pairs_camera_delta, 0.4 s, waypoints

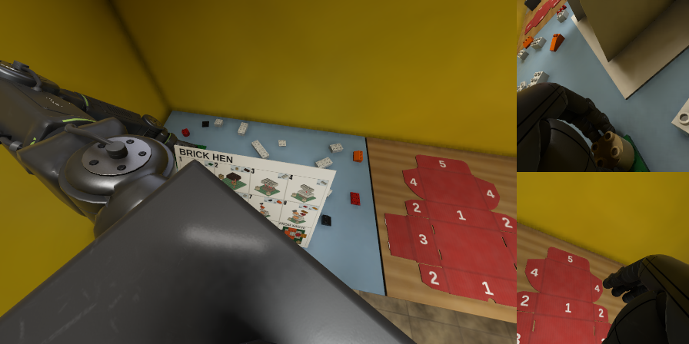R 518 79 211, 0 48 88, 65 -67 37, 81, tips 13 -10 103, 18 89 104, 3 90 105, -11 90 102, -24 88 86. L -264 -32 723, 1 48 88, -99 -14 9, 27, tips 12 -18 104, 20 -58 106, 5 -58 105, -9 -36 47, -18 -35 43. Base. Head 40 61. Camera 1487, 0 -48 -88

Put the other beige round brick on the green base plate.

R: position x=+0 y=-1 z=+0 rotation rx=+0.0 ry=+0.0 rz=+0.0 | L: position x=+13 y=-11 z=-24 rotation rx=+0.0 ry=+0.0 rz=+0.0 grip=+11 thumb thumb_x=+0 thumb_y=+6 thumb_z=+0 index index_x=+0 index_y=-7 index_z=+0 middle middle_x=+0 middle_y=-8 middle_z=+0 ring ring_x=+0 ring_y=+1 ring_z=+1 little little_x=+0 little_y=+0 little_z=+1 | base forward=+0 left=+0 turn_left=+0.0 | head pan=-0.1 tilt=+0.0
